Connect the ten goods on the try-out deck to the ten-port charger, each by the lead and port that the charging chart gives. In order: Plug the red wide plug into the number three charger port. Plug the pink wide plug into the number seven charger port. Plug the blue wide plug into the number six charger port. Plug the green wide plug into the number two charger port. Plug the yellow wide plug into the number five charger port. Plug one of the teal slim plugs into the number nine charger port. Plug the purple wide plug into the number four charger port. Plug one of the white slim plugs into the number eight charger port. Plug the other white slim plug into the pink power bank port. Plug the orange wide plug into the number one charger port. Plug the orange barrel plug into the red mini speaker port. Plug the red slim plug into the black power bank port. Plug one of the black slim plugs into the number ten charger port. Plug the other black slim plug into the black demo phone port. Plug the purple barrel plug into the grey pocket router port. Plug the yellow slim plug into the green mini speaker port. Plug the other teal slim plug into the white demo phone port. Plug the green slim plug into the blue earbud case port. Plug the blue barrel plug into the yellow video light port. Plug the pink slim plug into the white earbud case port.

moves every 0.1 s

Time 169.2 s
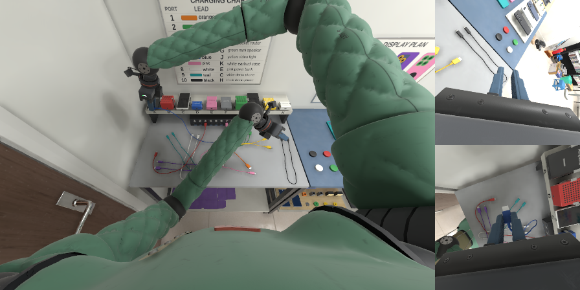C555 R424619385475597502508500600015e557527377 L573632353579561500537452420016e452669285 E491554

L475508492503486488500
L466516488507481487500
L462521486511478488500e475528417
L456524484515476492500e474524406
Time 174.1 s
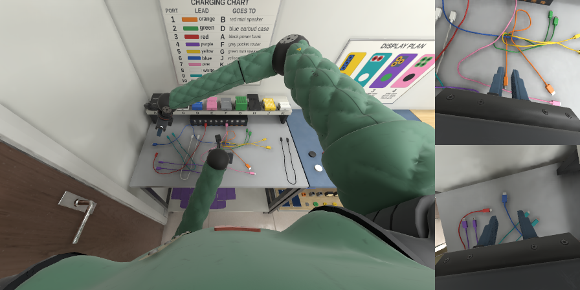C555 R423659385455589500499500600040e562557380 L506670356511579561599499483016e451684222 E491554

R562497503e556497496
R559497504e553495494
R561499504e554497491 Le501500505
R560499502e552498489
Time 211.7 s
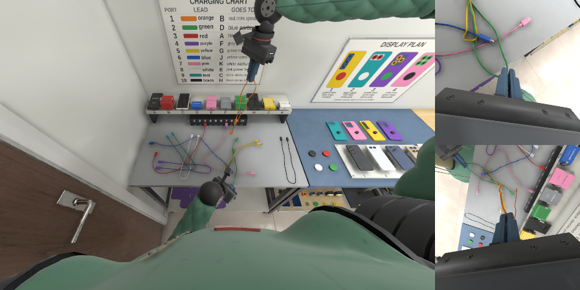C555 R532584388490599494449500586002e649512339 L516679316541581542571501429002e425681198 E491554

R538502507499534501500e529512474
R546502508499531501500e532514470
R548502507500524501500e531516469
R545501507500514501500e526514472
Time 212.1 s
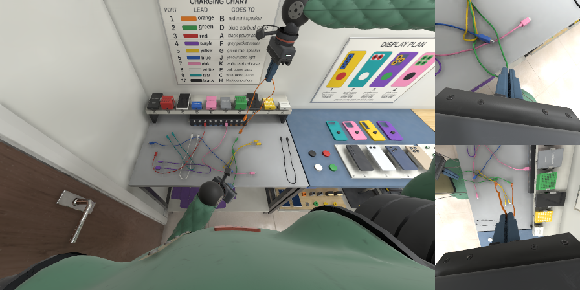C555 R551586392486599498488500599002e662518326 L516679316541581542571501429002e424681198 E491554

R541501506500506500500
R533500506
R526499504
R524498504
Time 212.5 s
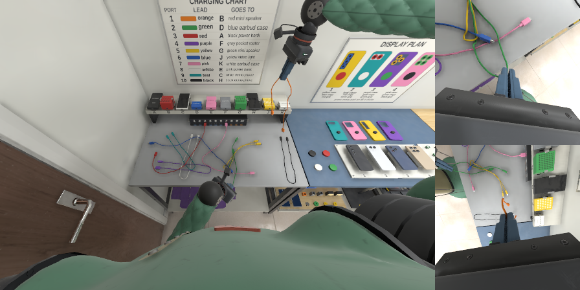C555 R565587395486599498490500600002e669523317 L516679316541581542571501429002e424681198 E491554

R523498503
R520498502
R515499501
R507499500e502500497
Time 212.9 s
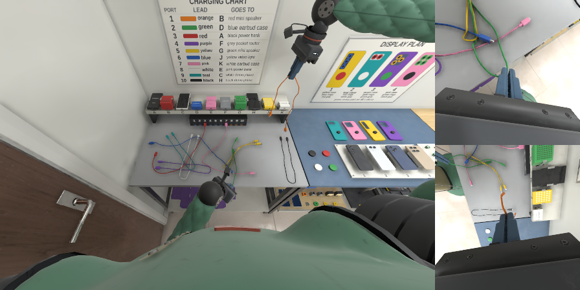C555 R573587396486599498490500599002e673526313 L516679316541581542571501429002e424681198 E491554

hold
R499497499
hold
R499498499500501500500
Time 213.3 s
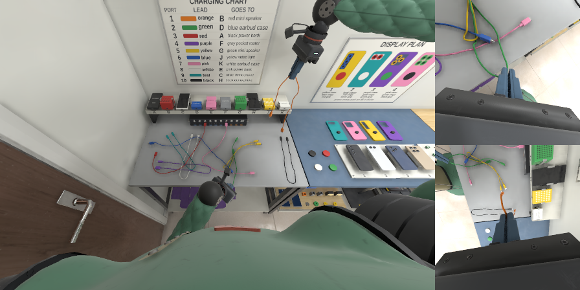C555 R574587396486599498490500600002e673526312 L516679316541581542571501429002e424681198 E491554

hold
hold
R499498498
hold
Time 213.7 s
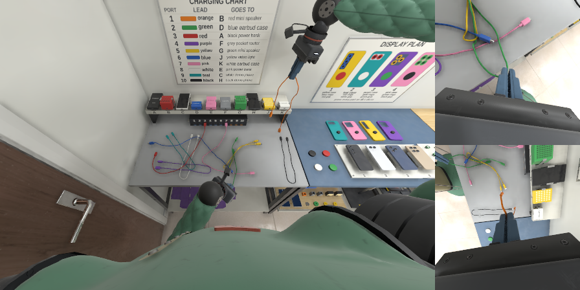C555 R573587396486599498491500600002e673526312 L516679316541581542571501429002e424681198 E491554

hold
hold
hold
hold
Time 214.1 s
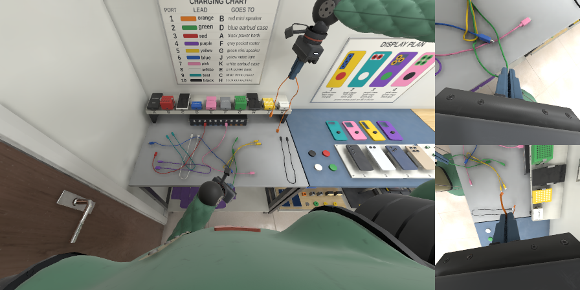C555 R573587396486599498491500600002e673526312 L516679316541581542571501429002e424681198 E491554

hold
hold
hold
hold
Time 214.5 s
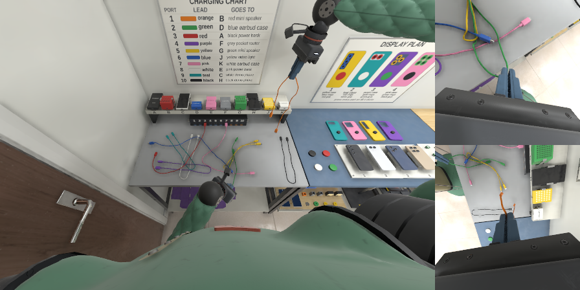C555 R573587396486599498491500600002e673526312 L516679316541581542571501429002e424681198 E491554

hold
hold
hold
hold
